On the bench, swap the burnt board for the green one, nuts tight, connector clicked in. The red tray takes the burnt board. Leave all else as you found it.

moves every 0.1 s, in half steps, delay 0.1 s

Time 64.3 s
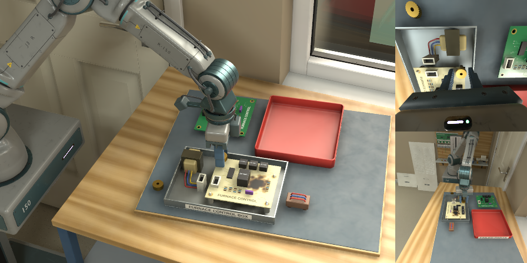C542 R499770525501600501529499596035e427674559

hold
R500500498500500500483
hold
hold
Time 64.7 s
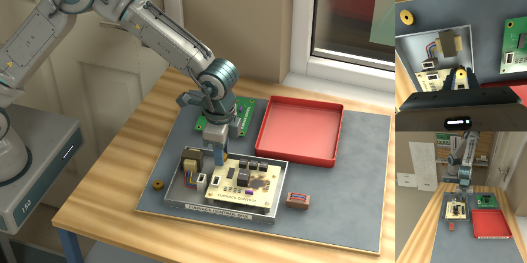C542 R499770524501600501531499595024e427674559

hold
R500500500500492500500
R500500500500456500500
R500498500500416500500
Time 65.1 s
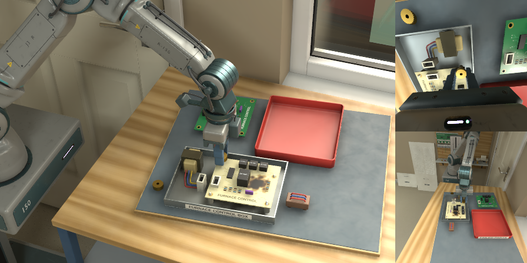C542 R499770524501600501520499598024e427673558

R500498500500394500500
R500498500500388500500
R500498500500388500500
R500498500500388500500
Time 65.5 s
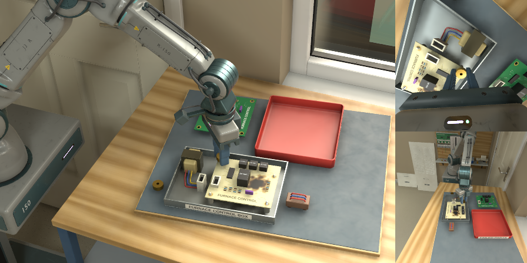C542 R499770524500600501446500584024e425670551

R500498500500388500500
R498498500500388500500
R498498500500388500500
R498498500500390500500
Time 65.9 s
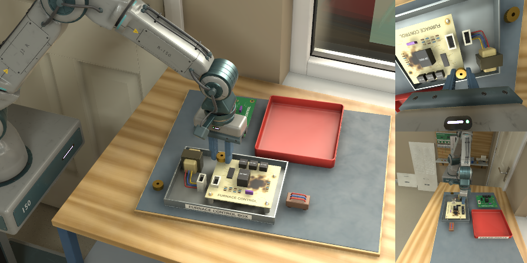C542 R499770524500600501402500521024e424669544

R498498500500390500500
R498496500500388500500
R498496500500388500500
R496496501500388500500
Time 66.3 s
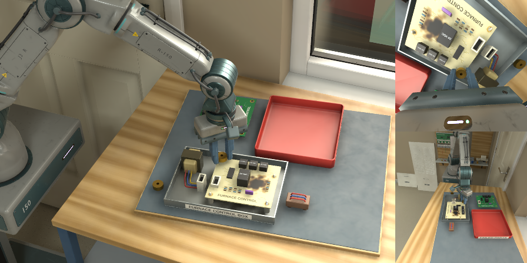C542 R499770524500600500416500446024e424668538

R496496501500388500500
R496496501500388502500
R496496501500390502500
R496496501500390502500
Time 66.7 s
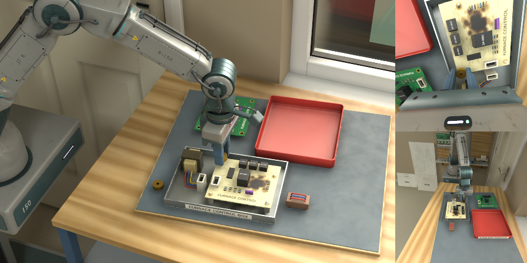C542 R499770525500600500479500402024e423667532

R496496501500388500500e495500479
R496496499498388500500
R496496499498388500500
R496496499499388502500
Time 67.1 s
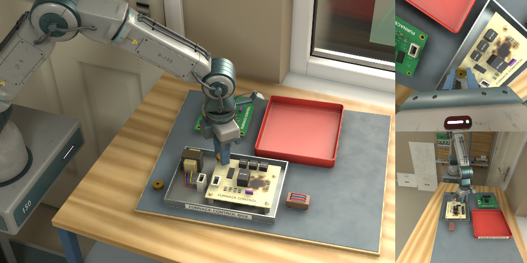C542 R499769525501600500555500416024e422667527

R496496499499388502500
R498494499500390502500
R498494499500390500500
R498494499500388500500
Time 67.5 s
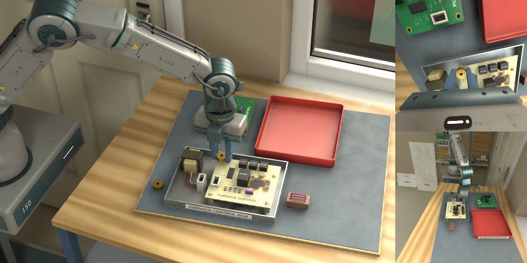C542 R499769525501600500598500479024e422668520

R498494499500388500500
R498494499500388500500
R498494499500388500500
R498494499500388500500
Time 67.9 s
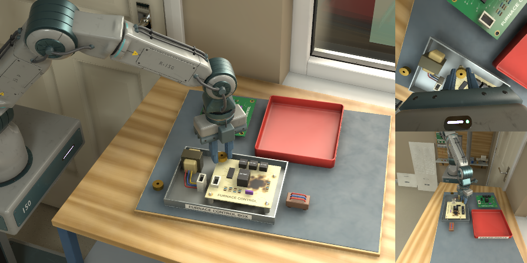C542 R499769525501600501583499555024e421670514

R498494499500390500500
R500498500499390502500
R500502500499388502500
R500500500500396500500
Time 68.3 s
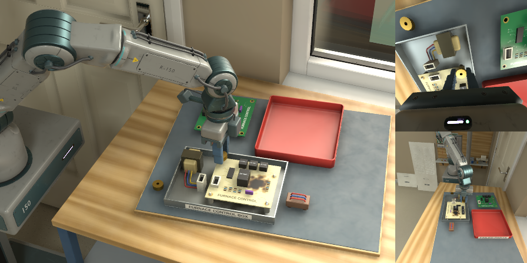C542 R499768525500600500529500596024e421672509

R498500500502432500500
hold
hold
R500500500500500500500
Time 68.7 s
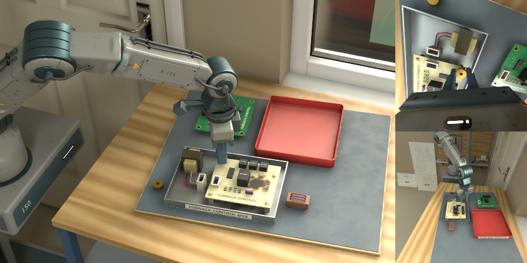C542 R499768525501600501489499599024e421674504

hold
R500498500
R498484500500504500500
R497472505500514500500
R489468513500546500500
R480476526500578500500
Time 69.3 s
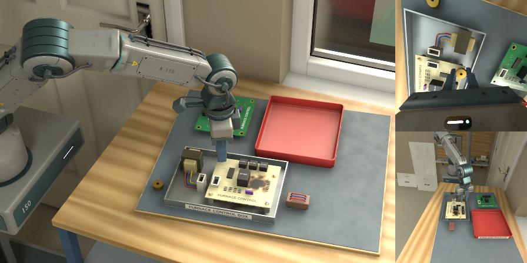C542 R499765526501600501497499600024e419671506

R475486531500596500500
R473494533500600500500
R475498531500602500500
R475500531500602500500
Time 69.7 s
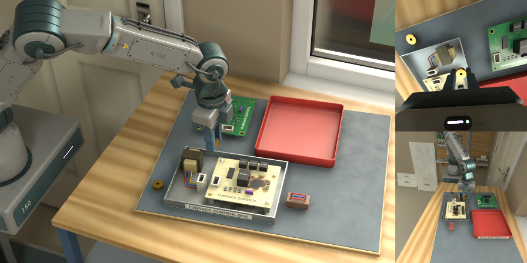C542 R493763532501600501559499580024e415665515

R475498531500602500500
R475498531500602500500
R475498531500602500500
R475500531500602500500
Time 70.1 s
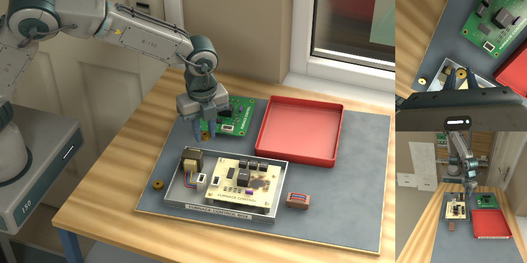C542 R488762538501600500598499521024e412661524

R475500531500602500500
R473500532500602500500
R475500531500602500500
R475502531500602500500
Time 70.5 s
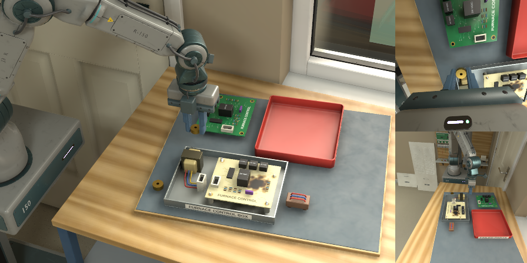C542 R483763544501600500587499451024e408657532

R475506531500602502500
R475512531500598500500
R480530526500584500500
R484548520500568500500
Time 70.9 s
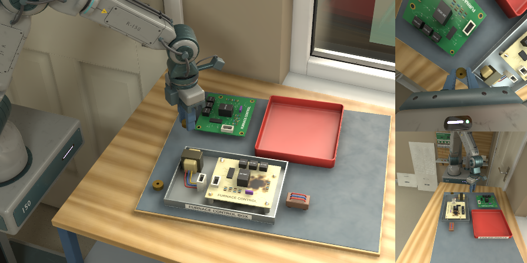C542 R478764550500600500535500406024e407656538

R490556511500540500500
R497550505
R498536500
R500524498
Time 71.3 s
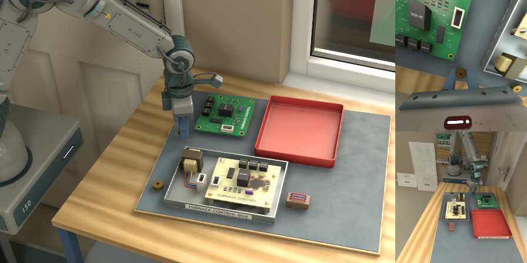C542 R476775552500600500512500401024e411659540

R500512500
hold
hold
R500500500
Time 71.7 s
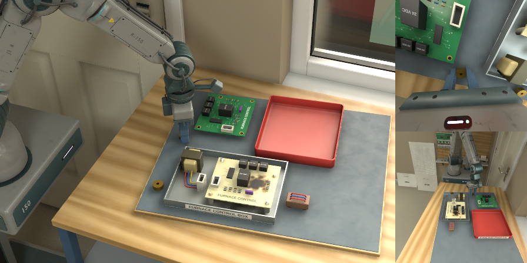C542 R476777552500600500512500401024e412659540

hold
hold
hold
R500500500500500500514
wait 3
